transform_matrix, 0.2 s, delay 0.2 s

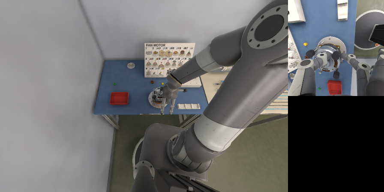R 414 87 137, 14 1 -99, -99 -10 -14, 30, tips 0 -28 176, 30 124 157, 0 25 178, -30 124 157. Base. Camera 3 171 873, 46 10 -88, 21 -98 0
matrix: 0.097 -0.985 0.140 0.414 -0.995 -0.096 0.012 0.087 0.002 -0.140 -0.990 0.137; gripper: 0.030; thumb: 0.000 -0.028 0.176; index: 0.030 0.124 0.157; middle: 0.000 0.025 0.178; ring: -0.030 0.124 0.157
base: 0.000 0.000 0.000

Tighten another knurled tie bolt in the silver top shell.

matrix: 0.086 -0.986 0.140 0.413 -0.996 -0.085 0.010 0.087 0.002 -0.140 -0.990 0.137; gripper: 0.019; thumb: 0.000 -0.022 0.176; middle: 0.000 0.020 0.178
